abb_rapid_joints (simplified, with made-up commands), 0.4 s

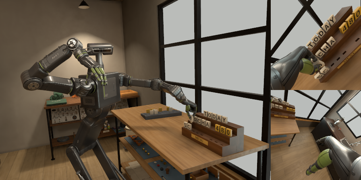R joints 44 108 2 118 110 -89 27, 304 -389 465, 0 0 -100, 100 0 0, 96, tips 15 -12 123, 21 106 124, 4 106 125, -13 107 122, -28 104 102. L joints 80 21 -84 68 40 -89 85, 645 185 157, -1 10 -99, -78 -62 -6, 0, tips 15 -36 124, 16 -58 125, 7 -45 63, -10 -42 56, -22 -42 51. Torso joints 453. Base. Camera 956 -1159 566, -48 86 -15, 88 48 -6
T_ROB_R: MoveAbsJ [44.1,108.3,2.0,118.4,110.3,-89.3,27.4], v10, fine, tool0;
T_ROB_R: g_MoveTo 96.0;
T_ROB_R: Set_thumb [15.0,-12.1,123.1];
T_ROB_R: Set_index [21.1,105.7,124.2];
T_ROB_R: Set_middle [4.0,106.3,125.3];
T_ROB_R: Set_ring [-12.5,106.7,121.6];
T_ROB_R: Set_little [-28.1,104.4,102.2];
T_ROB_L: MoveAbsJ [79.9,21.1,-84.5,68.3,40.1,-89.4,84.5], v10, fine, tool0;
T_ROB_L: g_MoveTo 0.3;
T_ROB_L: Set_thumb [14.9,-36.0,124.5];
T_ROB_L: Set_index [15.8,-57.7,125.3];
T_ROB_L: Set_middle [6.6,-45.0,62.7];
T_ROB_L: Set_ring [-10.4,-42.1,56.2];
T_ROB_L: Set_little [-22.1,-41.6,50.8];
Set_torso [453.0];
Set_base [0.0,0.0,0.0];

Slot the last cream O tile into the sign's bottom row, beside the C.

T_ROB_R: MoveAbsJ [43.9,108.4,2.2,118.5,110.5,-89.2,27.5], v10, fine, tool0;
T_ROB_R: Set_thumb [14.9,-12.0,123.1];
T_ROB_L: MoveAbsJ [78.7,9.7,-84.0,50.4,38.2,-90.4,89.8], v200, fine, tool0;
T_ROB_L: g_MoveTo 0.0;
T_ROB_L: Set_thumb [16.0,-50.2,119.8];
T_ROB_L: Set_index [17.8,-44.0,120.3];
T_ROB_L: Set_middle [6.6,-45.0,62.6];
T_ROB_L: Set_ring [-10.6,-42.3,56.1];
T_ROB_L: Set_little [-21.6,-41.7,51.0];
Set_base [-0.1,0.1,0.0];
